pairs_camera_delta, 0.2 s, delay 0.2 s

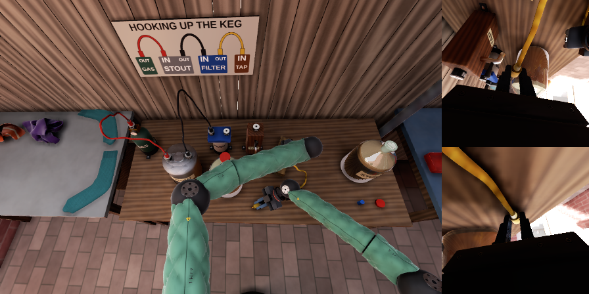R 195 304 1075, -60 53 59, 32 84 -43, 18. L 239 48 971, -53 22 82, -17 92 -36, 18. Base. Camera 1125, -5 -44 -89

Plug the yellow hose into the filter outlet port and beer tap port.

R: position x=+0 y=-13 z=-20 rotation rx=+6.2 ry=-0.5 rz=-3.3 grip=-18 | L: position x=-4 y=-13 z=-25 rotation rx=+4.8 ry=+2.6 rz=-5.0 grip=-18 | base forward=+0 left=+0 turn_left=+0.0
